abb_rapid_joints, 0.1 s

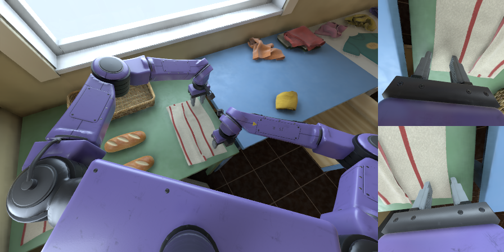R joints 76 37 81 119 45 94 19, 365 -67 808, -3 3 -100, 60 -80 -4, 44. L joints 89 17 68 69 73 85 -117, 572 86 808, -3 3 -100, -60 80 4, 43. Torso joints 731. Base. Head 14 63. Camera 112 15 1427, 44 11 -89, 25 -97 0
T_ROB_R: MoveAbsJ [76.0,36.9,81.0,118.8,44.8,94.5,18.8], vmax, fine, tool0;
T_ROB_R: g_MoveTo 43.6;
T_ROB_L: MoveAbsJ [89.3,16.8,68.0,68.6,73.4,84.7,-117.0], vmax, fine, tool0;
T_ROB_L: g_MoveTo 43.2;
Set_torso [731.0];
Set_base [0.0,0.0,0.0];
Set_head [14.2,62.9];

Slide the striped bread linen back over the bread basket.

T_ROB_R: MoveAbsJ [75.3,36.7,80.4,118.2,44.2,93.6,19.0], vmax, fine, tool0;
T_ROB_L: MoveAbsJ [88.4,16.4,67.9,67.9,73.2,83.8,-116.8], vmax, fine, tool0;
Set_base [-0.2,0.0,0.0];
Set_head [14.1,62.9];
